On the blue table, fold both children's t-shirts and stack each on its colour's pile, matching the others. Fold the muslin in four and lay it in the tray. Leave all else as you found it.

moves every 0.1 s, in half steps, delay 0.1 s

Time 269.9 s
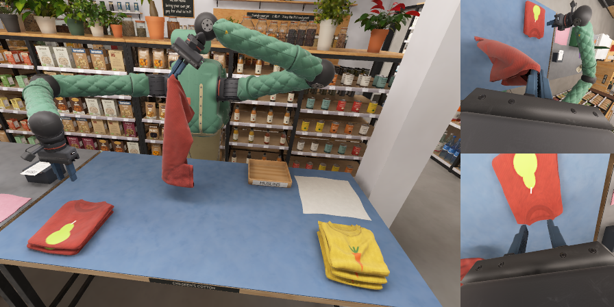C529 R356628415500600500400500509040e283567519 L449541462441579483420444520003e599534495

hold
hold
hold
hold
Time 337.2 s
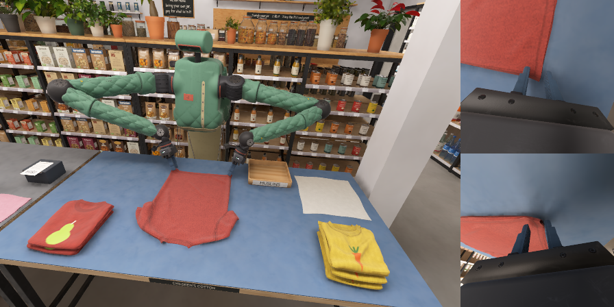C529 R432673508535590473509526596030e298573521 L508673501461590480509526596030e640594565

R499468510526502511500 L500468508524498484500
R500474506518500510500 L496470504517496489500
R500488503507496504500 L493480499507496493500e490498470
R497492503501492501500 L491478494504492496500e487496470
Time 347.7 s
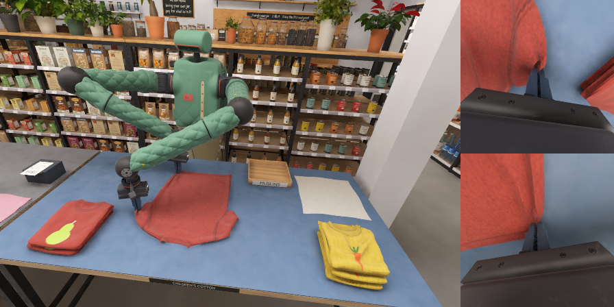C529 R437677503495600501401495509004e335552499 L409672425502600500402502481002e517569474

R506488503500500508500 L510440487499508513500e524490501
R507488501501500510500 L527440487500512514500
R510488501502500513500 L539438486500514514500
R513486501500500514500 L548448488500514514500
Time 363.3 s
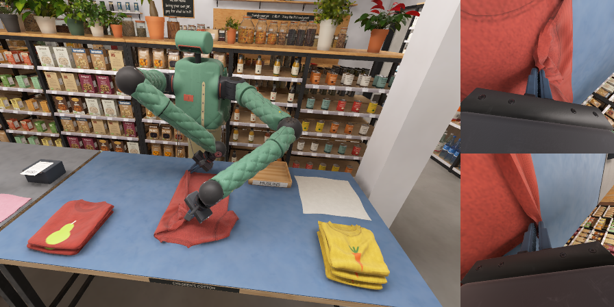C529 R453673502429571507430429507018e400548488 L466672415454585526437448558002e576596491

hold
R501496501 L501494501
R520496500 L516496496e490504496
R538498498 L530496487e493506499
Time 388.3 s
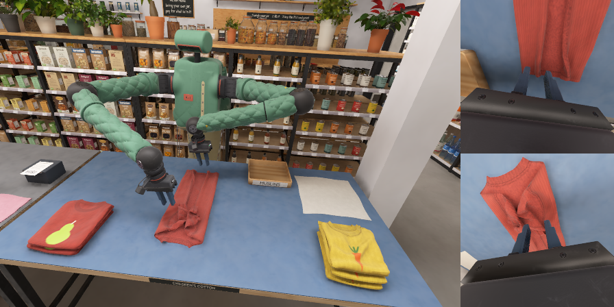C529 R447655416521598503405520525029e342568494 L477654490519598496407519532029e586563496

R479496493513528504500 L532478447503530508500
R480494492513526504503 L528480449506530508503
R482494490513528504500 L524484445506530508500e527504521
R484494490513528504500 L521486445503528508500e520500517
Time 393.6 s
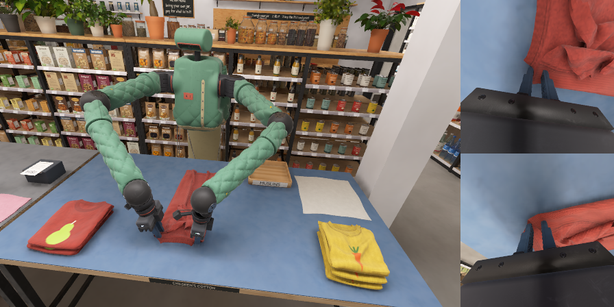C529 R442677397523597505509493599013e356575488 L479677392487599508509493599013e563588484

R500504511500500500494 L499504510499500499494
R500504514500498500494 L500504514500500500494
R500504514 L502504516500500500500e487508496
R500504511
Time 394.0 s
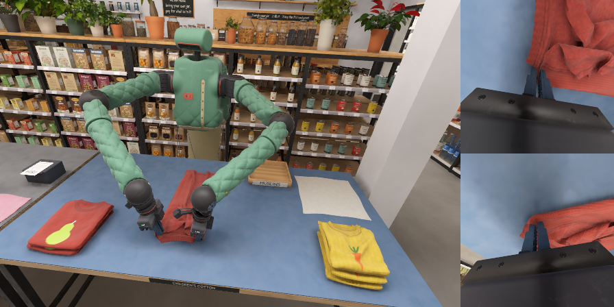C529 R442677399523597505509493599004e355574489 L480677394487599508509493599006e565587485

hold
R500504506
R500504506500500500500
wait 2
R499500496 L499500496
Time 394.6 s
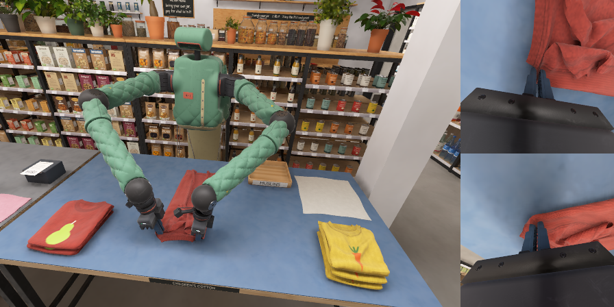C529 R442677399523597505509493599004e355574489 L480677394488599508509493599006e565587485

R498496484 L497496486
R498490473 L497488475
R497482466500500500495 L494482466
R494476463 L494476463
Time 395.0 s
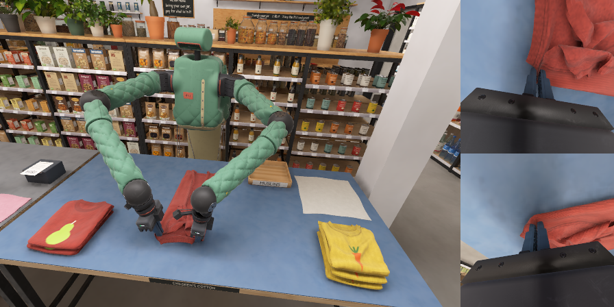C529 R442676395523597505509492599003e359575488 L479676390488599508509493599006e561587483

R494474463 L495476465500500500490
R494474466 L495474465
R496476468 L495476465
R496480473 L496478473
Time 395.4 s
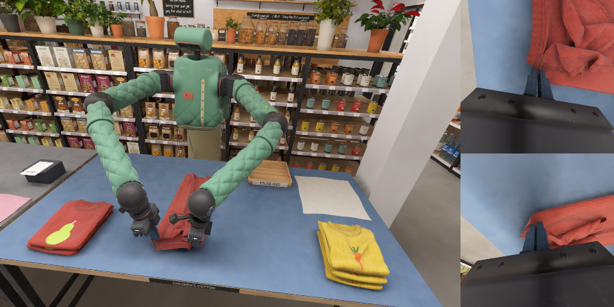C529 R441671386523597505509492599002e364576487 L479671381487599509509492599005e553587480

R497484480 L496484482
R496490490 L497490492
R499494499
hold
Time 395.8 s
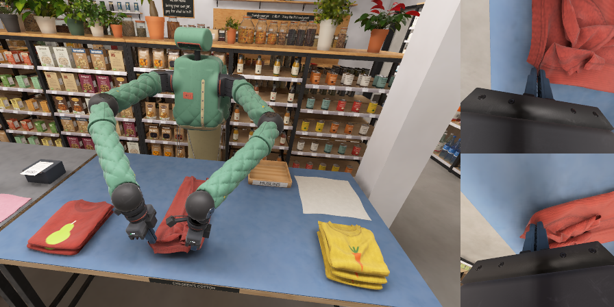C529 R441669382523597505509493599002e367577486 L478669377487599509509493599004e551587480

hold
L499496501
hold
hold
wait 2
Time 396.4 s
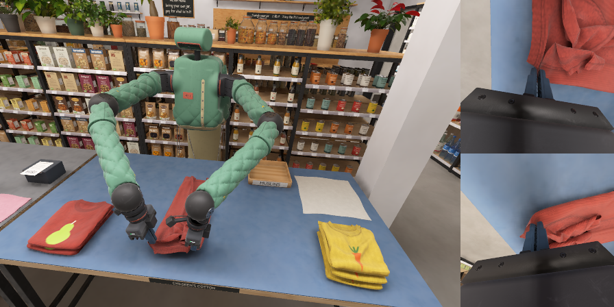C529 R441669382523597505509493599002e367577486 L478669377487599508509493599004e551587480

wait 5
R497488503497500500500 L500488503497500500500
R499480504 L500480503
R499476504497500500500 L499476504497500500500
R500476506496500501500 L497476506496500499500
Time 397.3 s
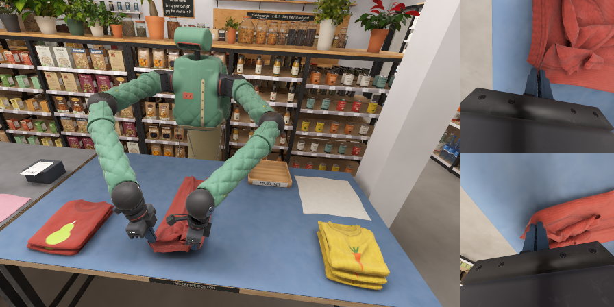C529 R441667382523597504509494599002e366575486 L478668377487599507509494599004e552586480

R497476506496500501500 L500474506494500500500
R497474509494500500500 L501472507
R499470510 L500470511496500501500
R500468511494500500500 L499468513494500500500
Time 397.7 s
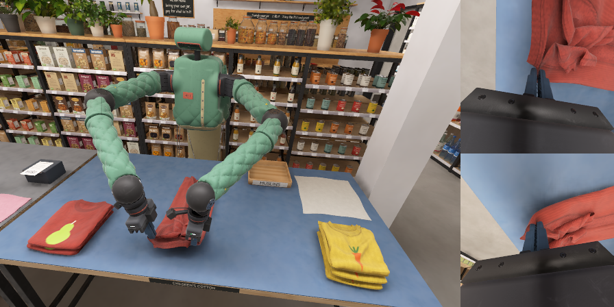C529 R441662383523597500509498600002e362570487 L478662378487599504509497600004e557583481

R500466514494500500500 L500466514494500500500
R500464520494500500500 L500464517494500500500
R502460524493500501500 L500462523493500501500
R500460528493500501500 L502458530493500501500
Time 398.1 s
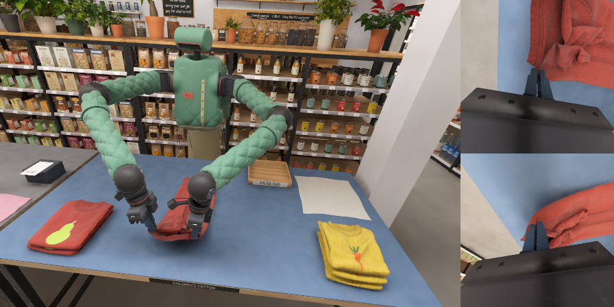C529 R441655386522597496509502600002e356563489 L478656381487599499509502600004e563579483

R500456534492500500500 L505458535492500500500
R505456541492500500500 L503456542492500500500
R503456548492500500500e499498501 L503456548492500500500e530482512
R506458557490500501500e480472514 L506456557490500501500e535480518
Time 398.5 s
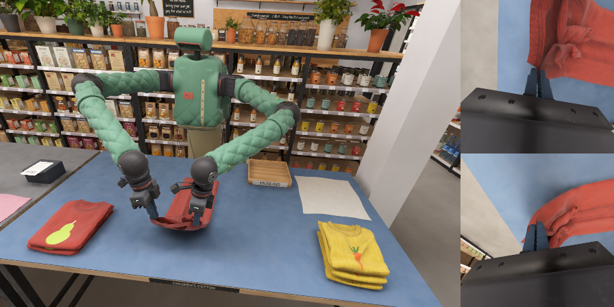C529 R442647394522597490509508599002e349555493 L480647389486599493509509599004e573573488

R503460565489500500500e476458519 L506458565490500501500e541486521
R508454572489500500500 L506456573490500501500e541486524
R506466582490500501500 L508466583490500501500e545490528
R509470588489500500500 L509470588489500500500
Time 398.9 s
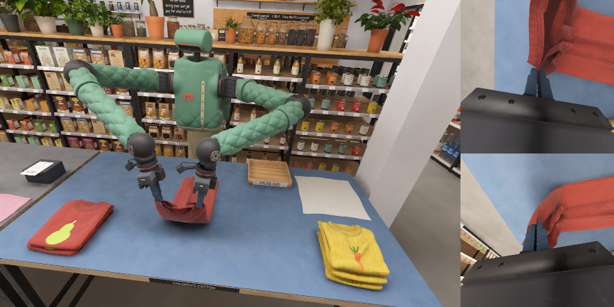C529 R444639408521596482509517598002e341542499 L481639403485598485509517598004e586568496

R509474590489500500500 L511476592487500502500
R509488596487500502500 L509486596487500502500
R509492599487500502500e492462517 L509490599489500500500e547502535
R509498602487500502500e496464516 L511498603489500500500e546502536
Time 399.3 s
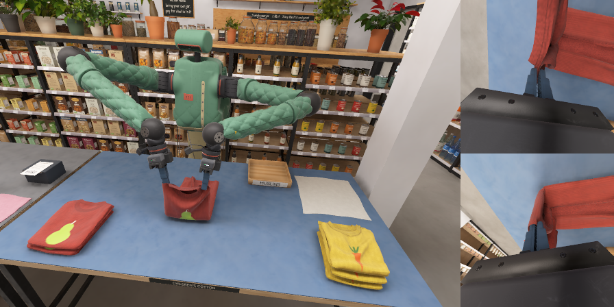C529 R446635425520594474509525596002e336533504 L483635421485596476508525596004e597567503

R511504600490500501500e501474510 L509506602490500501500e543508536
R511514598490500501500e504486504 L509514599490500501500e538516535
R509520593487500502500e506494500 L509520596487500502500e537520534
R509526588487500502500e507506493 L509526588487500502500e531522531
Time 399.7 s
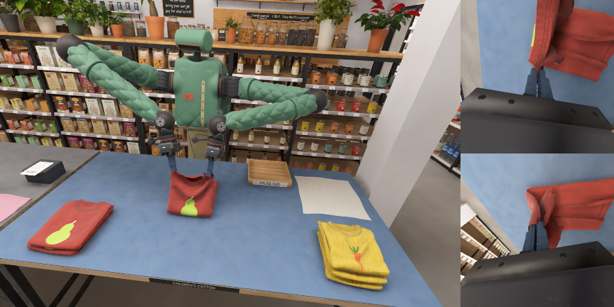C529 R448636447519592465509534594002e335524508 L486636443484593468508534594004e608568513

R508532581489500500500e507518487 L508532581489502500500
R506536576490500501500e510530482 L506536576489502500500
R505538566490500501500e510538479 L505538566490500501500
R506540559490500501500e510540476 L505540561490500501500
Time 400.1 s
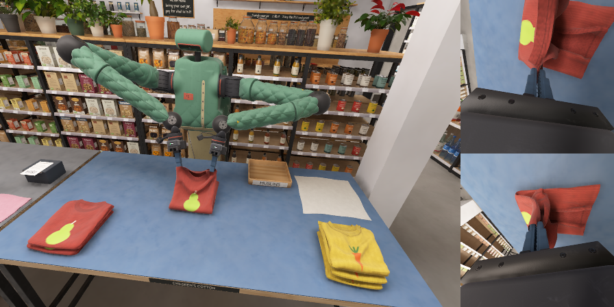C529 R450644466518588456509543590002e336527506 L488645462483589459508543590004e616574522

R505542552490500501500e511546474 L505540552492500500500
R505540544490500501500e511548474 L503538545492500500500
R503538537492500500500e511548477 L500538537492500500500
R502536530492500500500e510546479 L502536530492500500500
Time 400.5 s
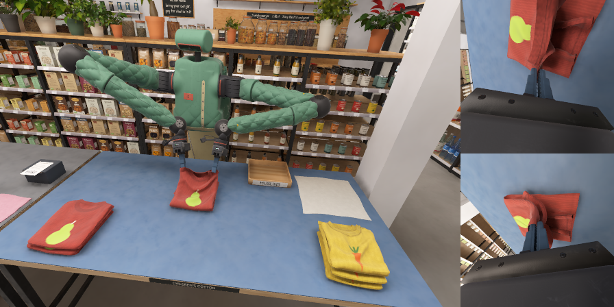C529 R452652475518585451508549587002e338534503 L489652472482587454508548587004e618578524

R500536525492500500500e513546479 L502534524492500500500
R500532520493500501500 L502530518493500501500
R502530516494500500500 L500530517493500501500
R499528513494500500500 L500528514494500500500
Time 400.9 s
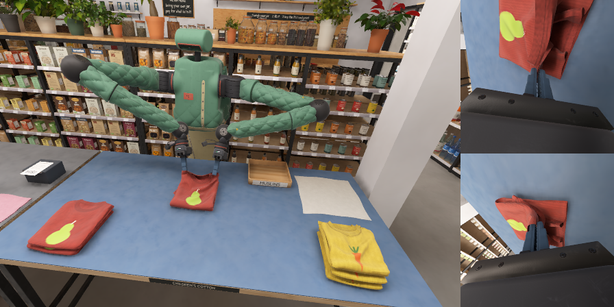C529 R452661481517582446508554584002e340545498 L490661477482584448507554584004e619585526

R499524510494500500500 L500524511494500500500
R499520507 L499520507
R499520507496500501500 L499518507496500501500
R497518506494500500500e494544494 L499518504494500500500
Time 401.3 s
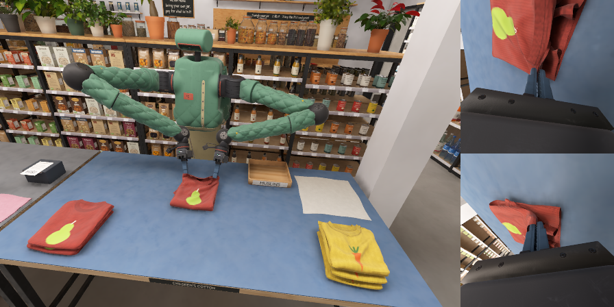C529 R452667482517581443508556582002e341551496 L490667479482582446507556582004e619589527

R499516504e486550497 L499518504
R499514501497500500500e484550499 L497514503497500500500
R499508501 L497506503497500500500
hold
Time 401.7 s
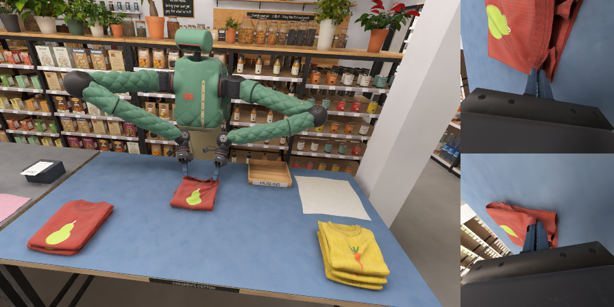C529 R452670482517579441508558581002e339559496 L490671479481581444507558581004e619591527

hold
L500498503
hold
hold
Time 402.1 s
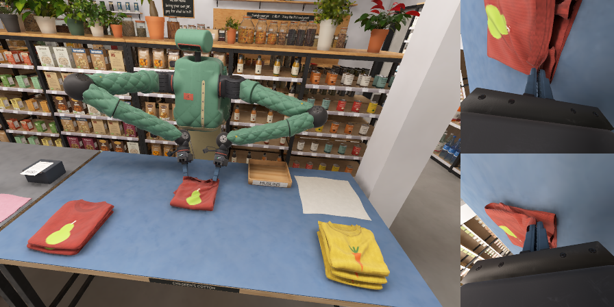C529 R452671483517579441507558581002e338560496 L490671479481580443507559581004e619592527

hold
R497498500
hold
R499498501
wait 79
R499498507497500500500 L499498504
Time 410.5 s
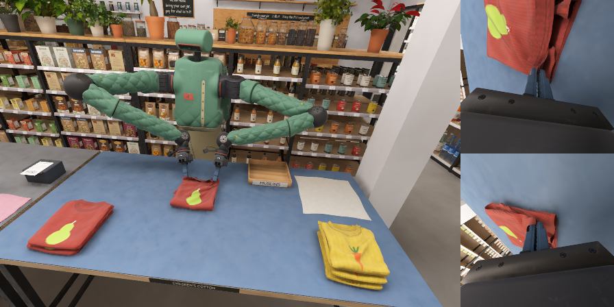C529 R452671482517579441508558581002e338560496 L490671479481580443507559581004e619592527

R499496510493500501500 L499498507497500500500
R500496511492500500500 L500498508
R500496511492500500510 L500498508497500500510
R499498510
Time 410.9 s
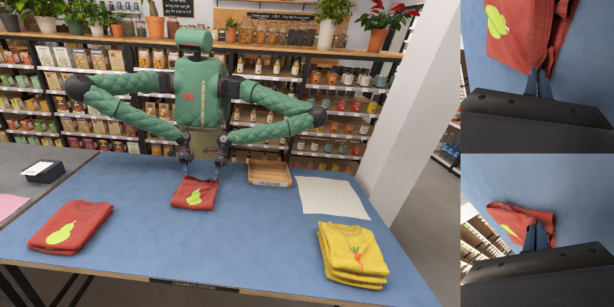C529 R452671484517576437507563578006e339562495 L490671480481579442507560580004e619592527

R499500507500500500511 L497496503499500499516
R499502504500500500500 L497496500
R499500504
hold
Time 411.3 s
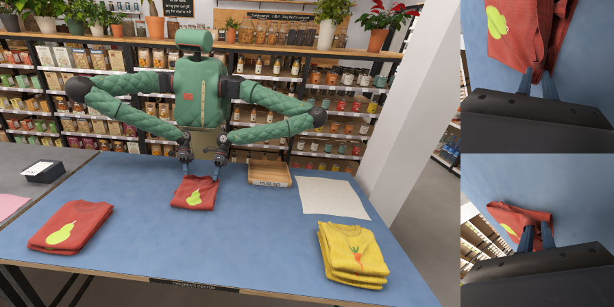C529 R452672485517576437507563577017e339563495 L490671480482579442508560580020e619592527

R500498506 L499496504
R500498517 L500496517
R500498531e510506496 L502498530
R503498542e510508493 L502498541
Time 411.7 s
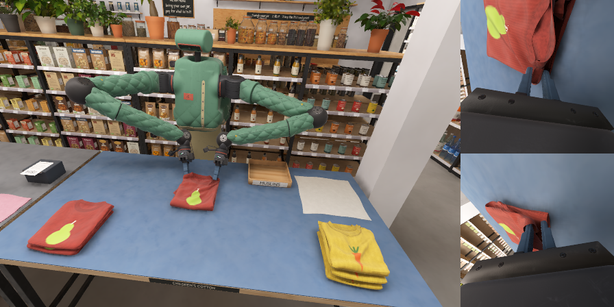C529 R453672488517576437507563577017e341564494 L490671483482579442508560579020e620593528

R503496545504500499500e510504496 L503496545503500500500
R502494533513500498500e496492501 L500494534511500500500
R500490514518500498500 L499492516518500498500
R497484506523500497500 L499484507521500498500
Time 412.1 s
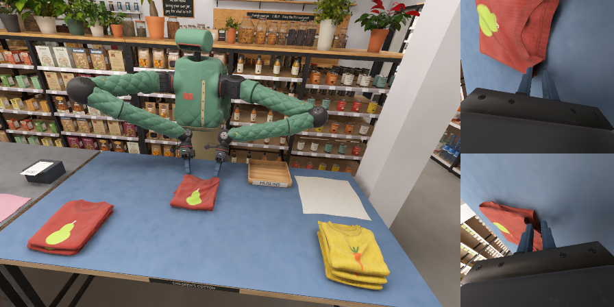C529 R453671495517579442507558581017e341564494 L491671490482582446507556583020e621593529

R497478506524500498500 L499476507521500498500
R500470508524500498500 L497468509523500497500e496462487
R500462508524500498500e485450516 L499462507523500497500
R499456507524500498500e483444517 L499454507521500498500
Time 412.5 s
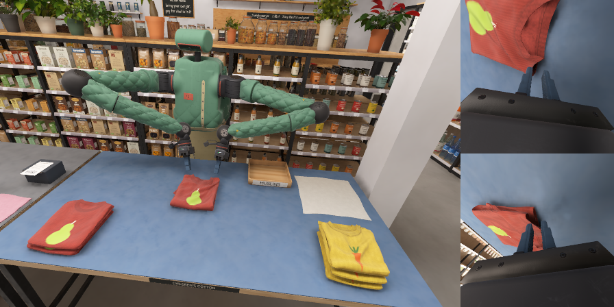C529 R453665496518589458508541591017e336554498 L491665491483591462508540591020e620584528

R499452507523500497500e485446519 L499452507520500497500
R500458506517500497500 L499458504517500497500
R499472504511500497500 L499472504510500499500
R500486503 L499484504506500500500
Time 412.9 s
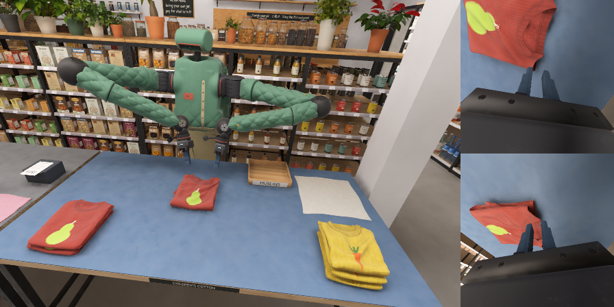C529 R453657496520593469509529595017e334545501 L491657492484595473509529595020e620579527

R500494503
hold
hold
hold
R497498494503500500500 L497498494
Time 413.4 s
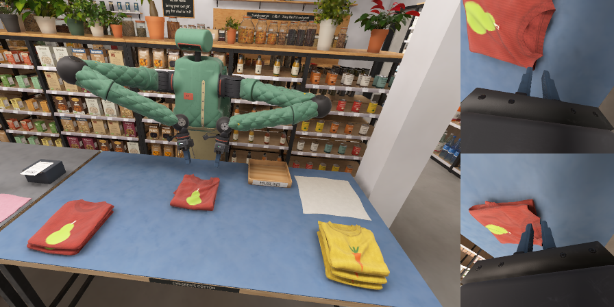C529 R454657497520593471509528596017e333544502 L491656492484595474508527596020e620578527

R496498482503500500506 L497498483501500499505
R495498465506500500500e497494503 L494498466507500499500
R495498451508500500511e500492503 L493498451510500499509
R494498438510500499500e497496503 L492498439510500499500
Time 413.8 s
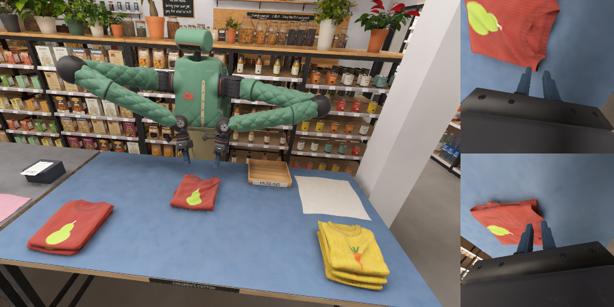C529 R453657492520594473509525596023e332543502 L490656488485596476509525596025e619577525

R494498435510500499505e497502500 L492498436510500499505
R494498432510500499500e500508497 L491498435511500500500
R494498435511500500506e503514494 L491498435511500500504
R494498435513500498500e506522491 L491498435510500499500
